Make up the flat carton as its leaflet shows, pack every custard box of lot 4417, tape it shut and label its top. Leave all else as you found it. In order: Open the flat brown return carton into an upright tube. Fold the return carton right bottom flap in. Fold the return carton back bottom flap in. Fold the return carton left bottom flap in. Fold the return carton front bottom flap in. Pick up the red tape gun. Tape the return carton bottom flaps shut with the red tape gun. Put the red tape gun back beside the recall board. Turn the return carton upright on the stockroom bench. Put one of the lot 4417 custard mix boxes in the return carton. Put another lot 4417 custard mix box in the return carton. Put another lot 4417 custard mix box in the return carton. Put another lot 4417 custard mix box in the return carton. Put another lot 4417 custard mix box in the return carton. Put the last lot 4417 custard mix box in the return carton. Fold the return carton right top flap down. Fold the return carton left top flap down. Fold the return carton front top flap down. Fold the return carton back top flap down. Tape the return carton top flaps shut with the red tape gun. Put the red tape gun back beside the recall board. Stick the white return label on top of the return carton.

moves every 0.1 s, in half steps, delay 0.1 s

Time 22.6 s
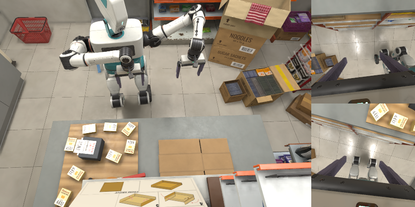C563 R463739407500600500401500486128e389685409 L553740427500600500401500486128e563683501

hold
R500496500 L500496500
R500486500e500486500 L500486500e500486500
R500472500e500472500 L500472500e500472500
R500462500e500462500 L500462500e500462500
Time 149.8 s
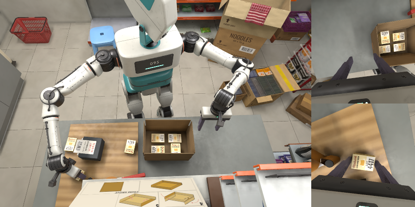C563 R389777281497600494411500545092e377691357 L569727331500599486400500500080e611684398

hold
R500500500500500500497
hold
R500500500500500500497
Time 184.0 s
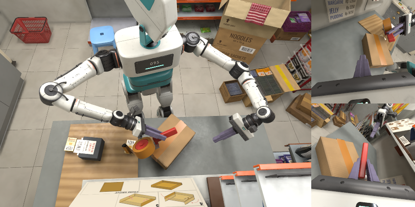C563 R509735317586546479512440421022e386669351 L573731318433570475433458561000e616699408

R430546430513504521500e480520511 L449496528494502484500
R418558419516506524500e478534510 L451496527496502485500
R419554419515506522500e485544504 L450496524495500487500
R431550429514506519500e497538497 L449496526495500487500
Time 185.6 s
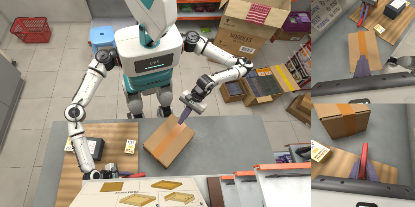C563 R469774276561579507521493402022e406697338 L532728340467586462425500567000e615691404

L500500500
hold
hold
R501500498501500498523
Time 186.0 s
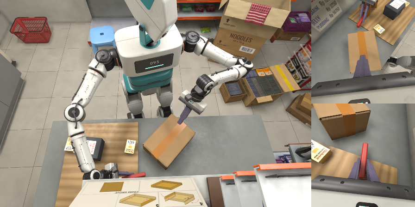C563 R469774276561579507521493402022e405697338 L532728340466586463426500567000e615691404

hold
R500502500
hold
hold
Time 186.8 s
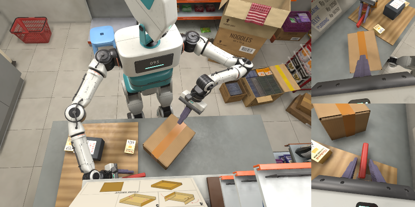C563 R470774276561579507521493402045e406698339 L532728340466586463426500567000e615691404

Re498530506
Re499526506
Re499528506
Re501528507
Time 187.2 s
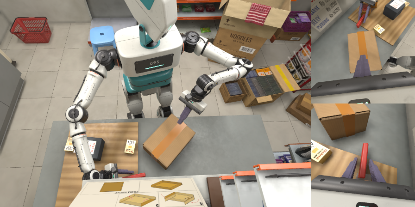C563 R469774276561579507521493402045e405705340 L532728340466586463426500567000e615692404

Re503528508
Re506528507
Re505528509
Re508528506
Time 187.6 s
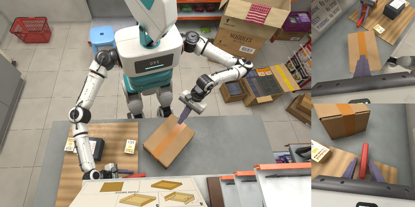C563 R469775276561579507521493402045e406711342 L532728340466586463426500567000e615692404

Re512528507
Re515528506
Re515528506
Re517526505
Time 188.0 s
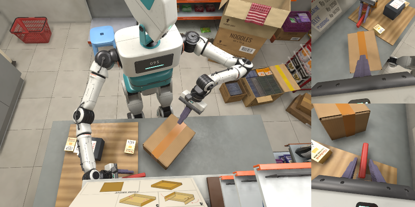C563 R469775276561579507521493402045e409717343 L532728340466586463426500567000e615692404

Re519524506
Re522524505
Re524524506
R500490500496500500500e514524508
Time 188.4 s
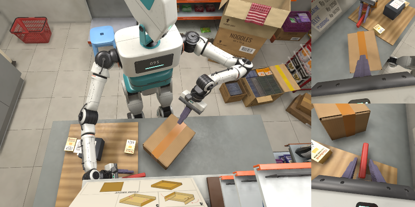C563 R469775276562578507521493402045e414722344 L532728340466586463426500567000e615691404

R495456502484500497500e476528525
R487426505472502494500
R468432514463504499500
R452452525459506504500
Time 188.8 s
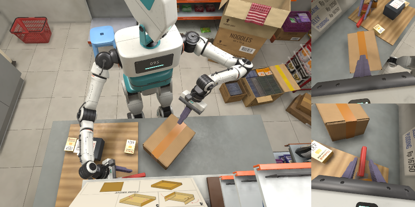C563 R466762277562578491519474405045e403729353 L532728340466586463426500567000e615692404

R439464535456508505500
R431468540456510505500
R427470543458508506500
R428470545458506506500e435514614
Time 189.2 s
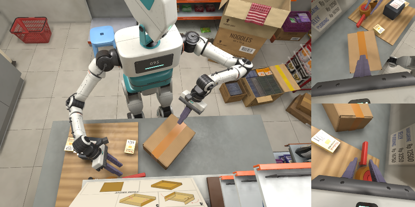C563 R451755285556573461514445418045e381731375 L532728340466586463426500567000e615692404

R425474548461508505500e475544624
R418478549461510505500e494548635
R412480551463508506500e502536641
R409484554465508506500e516530640
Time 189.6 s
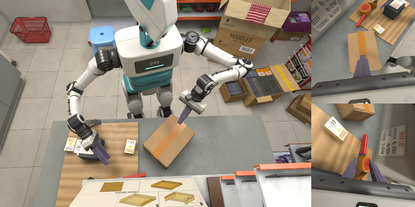C563 R433749296550559437512423438045e378740404 L532728340466586463426500567000e615691404

R408488556469508506500e529524635
R408492556472508505500
R409494559474506504500
R409498559479506504500
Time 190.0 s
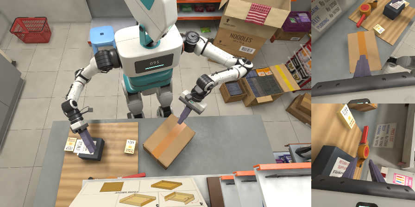C563 R413746309543545422513411456045e386743432 L532728340466586463426500567000e615691404

R409504559481504503500
R411508560484504502500e557514555
R413510560488504502500e551516537
R415516561491502500500
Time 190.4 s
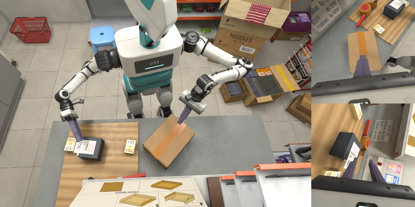C563 R393746323539536415515407467045e396744445 L532728340466586463426500567000e615692404

R437514545
R472506519498500499500 L500500500
hold
hold
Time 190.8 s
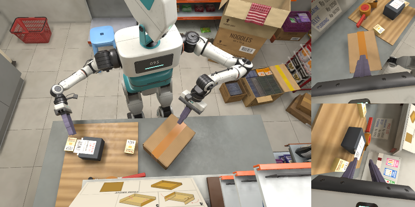C563 R385748329539534414515406469045e398744448 L532728340466586463426500567000e615692404

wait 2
R500502500
R499502497
R499502497
hold
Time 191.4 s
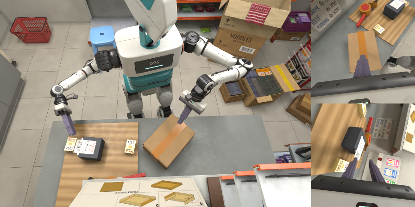C563 R385748329539534415515406469045e398744447 L532728340466586463426500567000e615692404

hold
R500504500498500499486
R499522497488498493500
R500538496477498488500
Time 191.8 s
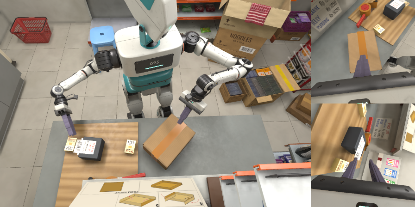C563 R385750328540530414513405473045e400746446 L532728340466586463426500567000e615692404

R501544492473498486500
R503540488475498487500
R509526480483498493500
R512514472
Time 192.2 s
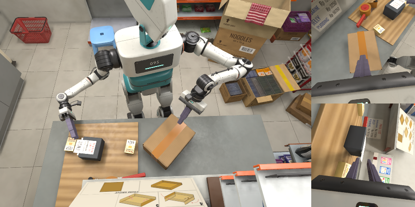C563 R385758325543510411504401491031e409754439 L532728340466586463426500567000e615692404

R516506468
R517500466
R511498479
R502500494
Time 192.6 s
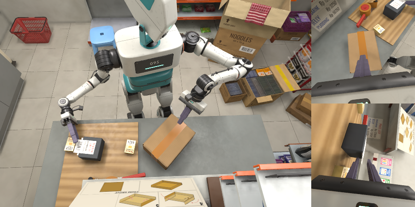C563 R389759319544511411505401491031e409755435 L532728340466586463426500567000e615692404

hold
hold
R500500500
hold
R500500500500500500469
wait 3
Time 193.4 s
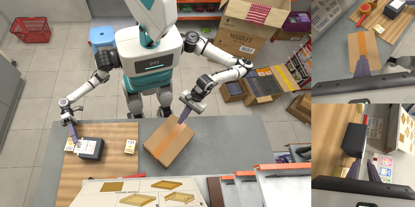C563 R388759319543511411505401490017e409755435 L532728340466586463426500567000e615692404

hold
hold
R500490500
R500474500
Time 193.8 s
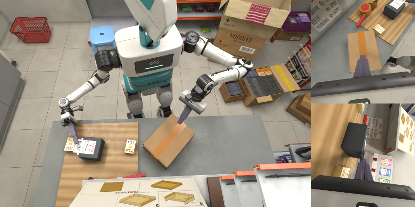C563 R389758319544510411505401491000e409755435 L532728340466586463426500567000e615692404

R500464500
R502462501
R517462501501494498500
R540460502499484497500
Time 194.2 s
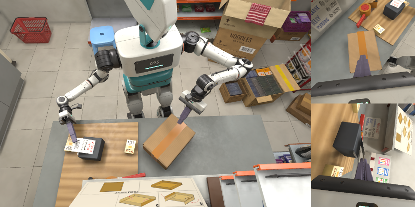C563 R391749319546511412505401490000e407754437 L532728340466586463426500567000e615692404

R567462505498474499500e477490499
R594468510498464499500
R606474511499460497500
R611476511499462497500
